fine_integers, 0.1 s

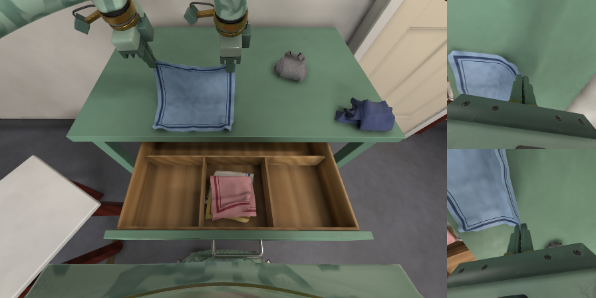R 654 -17 886, 27 -2 -96, 96 0 27, 2. L 663 202 895, 27 -7 -96, 96 -1 27, 2. Base. Head 0 60. Camera 212 0 1186, 50 0 -87, 0 -100 0
65393,-1711,88609,20673,20664,2534,192,66329,20250,89464,20587,20254,2071,185,0,0,0,11,10470

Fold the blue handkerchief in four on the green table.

65282,-1603,88138,20771,20768,2353,14,66108,20358,88989,20635,20308,1976,0,3,0,0,11,10464
